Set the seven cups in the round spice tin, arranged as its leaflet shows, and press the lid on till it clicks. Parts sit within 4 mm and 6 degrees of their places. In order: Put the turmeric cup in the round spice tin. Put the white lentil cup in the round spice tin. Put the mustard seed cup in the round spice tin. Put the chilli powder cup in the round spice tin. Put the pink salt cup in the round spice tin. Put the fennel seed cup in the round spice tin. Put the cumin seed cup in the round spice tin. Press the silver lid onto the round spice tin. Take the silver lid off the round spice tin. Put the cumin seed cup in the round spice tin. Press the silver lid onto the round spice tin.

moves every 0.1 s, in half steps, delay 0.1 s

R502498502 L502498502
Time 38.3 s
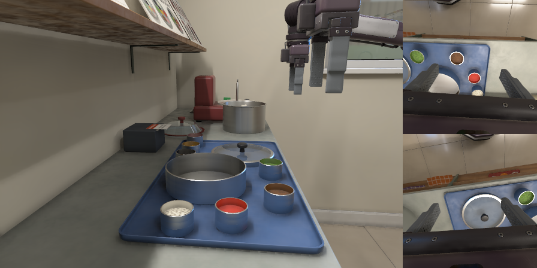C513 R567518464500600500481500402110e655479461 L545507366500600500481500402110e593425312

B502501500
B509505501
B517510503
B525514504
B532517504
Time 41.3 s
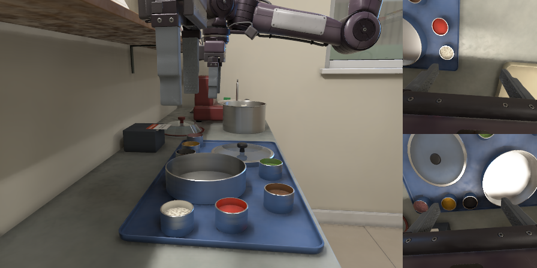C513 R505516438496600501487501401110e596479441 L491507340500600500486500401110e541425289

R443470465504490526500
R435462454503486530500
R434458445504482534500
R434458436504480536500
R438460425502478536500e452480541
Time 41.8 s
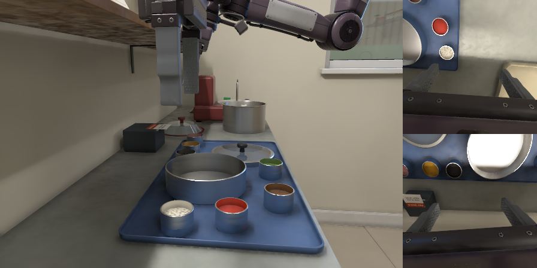C513 R485506423466594504502505400110e586476450 L491507340500600500486500401110e541425289

R448464420500474535500e449474543
R461474417500470533500e451472545
R475488417499468527500e453468547
R491504422496466521500e453464547
R505520434496466515500e456458548
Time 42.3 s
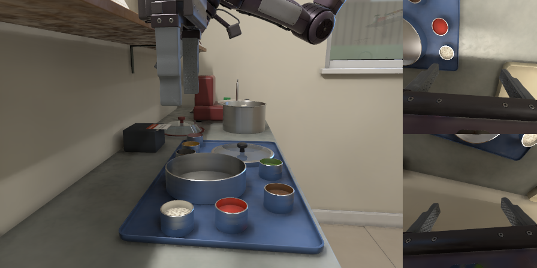C513 R475501403444582493524509403110e576470460 L491507340500600500486500401110e541425289

R518536450497468509500e457454546
R527548467496472501500e457450542
R532560486497476492500e458448538
R536566508500480486500e459446531
R536566530501486480500e460444527
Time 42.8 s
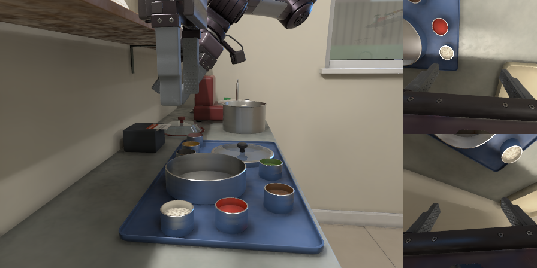C513 R481516393448582476550507413110e563455475 L491507340500600500486500401110e541425289

R535564551502494477500e464444525
R532558568506500477500e467444520
R526550581508504476500e470446515
R524542589508508476500e476450512
R520534592510512476500e482456511
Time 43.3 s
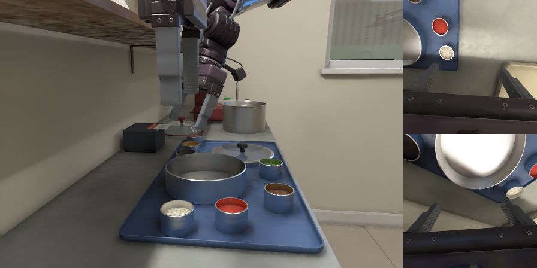C513 R489531412467592481549500413110e555440482 L491507340500600500486500401110e541425289

R517524588509512480500e483460509
R516516580509512484500e487466508
R512510569508512486500e490472504
R509506553506510489500e492480499
R506502537505506493500e494486499
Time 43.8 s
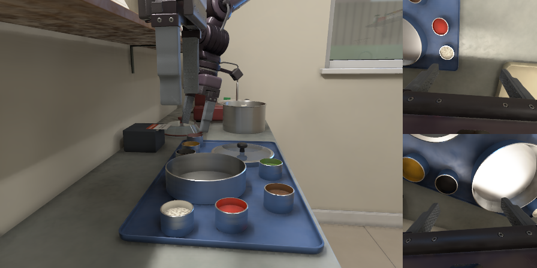C513 R492536431479597490540499408110e553432485 L491507340500600500486500401110e541425289

R506500521504504497500e495494497
hold
R502498502500500500500
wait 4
R504498501
R506498501
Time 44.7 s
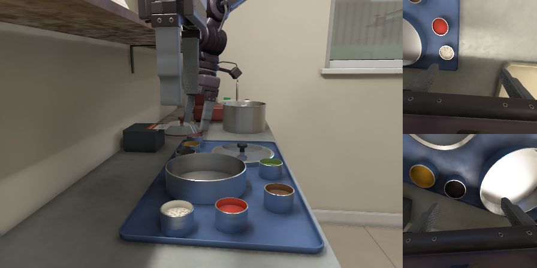C513 R493536434481598492538500407110e553430485 L491507340500600500486500401110e541425289

hold
hold
R500500512500500500460 L502512502500504502460e495498505
R499504527500500500460 L501528506501510504460e493494505
R496508547500500500460 L497550517503516506460e490494510
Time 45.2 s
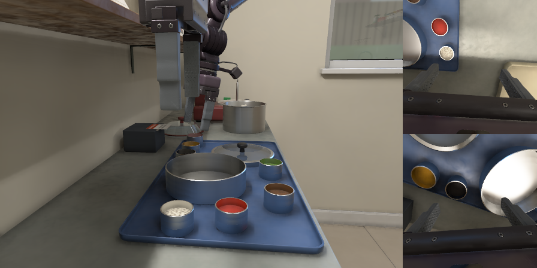C513 R493536436481598492538500407110e553430486 L491509340499600500483500401110e541424289

R493514566 L495570529504522510500e489512518
R492520581 L493578542504528511500
R492522583500500500460 L490580550504530513460
R493522574500500500460 L488580559506532513460
R494522560498500500460 L491576563506532513460
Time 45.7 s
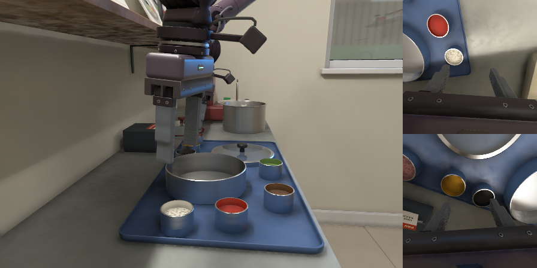C513 R490542457481598492538500407056e557431492 L488532352490599506457502410057e538431296

R496518537500500502462 L491566556504530513460
R499512518 L492554548504526511500
R501506506500500500500 L495538531504518510500
L499524516503512506500
L499510506
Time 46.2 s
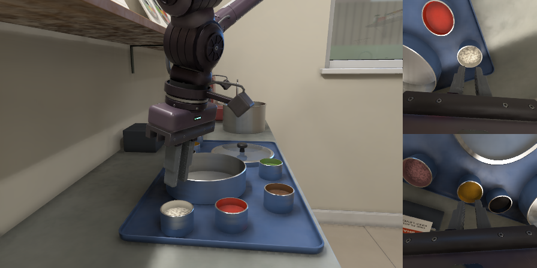C513 R489546463481598492538500407018e558432492 L486545363484598512440500420017e537437303

L502502502
L504500499500500502500
hold
hold
hold
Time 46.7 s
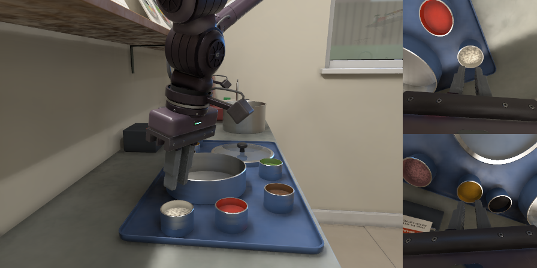C513 R489546463481598492538500407018e558432492 L485546363483598513439500421017e537438304

hold
L502496500
L504496499
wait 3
R504516499
R504534499
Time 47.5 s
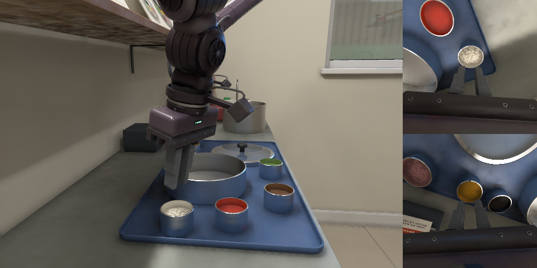C513 R489546463481598492538500407018e558433491 L486545363483598513439500421017e537438303

R504544499e488524468
R502544500
R502534500
R504522501500500502515
R504510501
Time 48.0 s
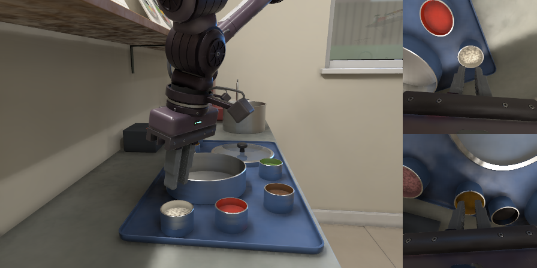C513 R489557462481598492538500407018e557438486 L485546363483598513439500421017e537438303

hold
hold
R502498500
hold
hold
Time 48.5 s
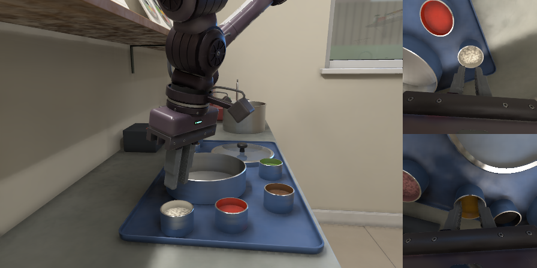C513 R489558463480598492538500407028e557439485 L486545363483598513439500421017e537438303

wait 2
R502484500
R504466499
R503438495
R506420487
R511426456e492464514
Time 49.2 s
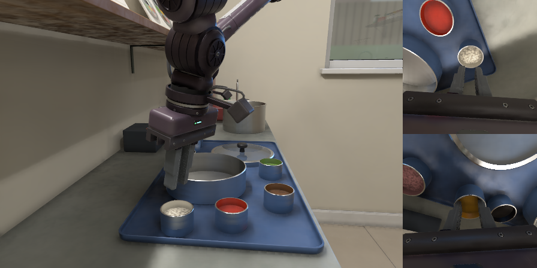C513 R489551462480598492538500407028e558435490 L485546363483598513439500421017e537438303

R517448422500500498500e484478491
R520468403e479496473
R521480397e475506464
R522488395e474512456
R523494397e475516448
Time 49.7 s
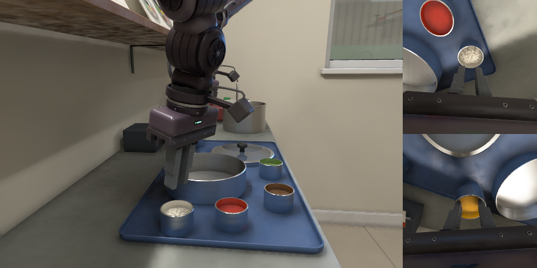C513 R493538442481598492538500407028e555430489 L486546363483598513439500421017e537438303

R523500399e476518441
R523502401e477520437
R520506407e481522436
R517512422e485520440
R511514447
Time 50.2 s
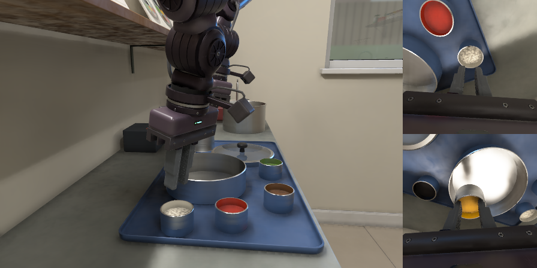C513 R498539412481598492538500407028e548436471 L486546363483598513439500421017e537438303

R507512472
R505506491
hold
hold
hold
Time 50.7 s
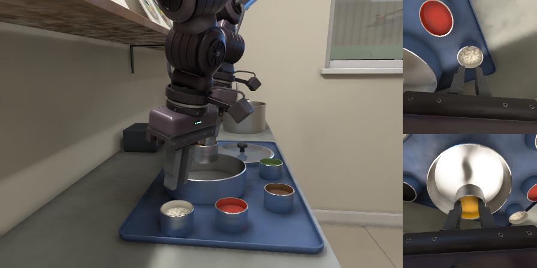C513 R499542406481598492538500407029e548437468 L486546363483598513439500421017e537438303

hold
R502508502 L504516499
R504518499 L506536499
R504524499 L504544499
R502524502 L502542500500500500500
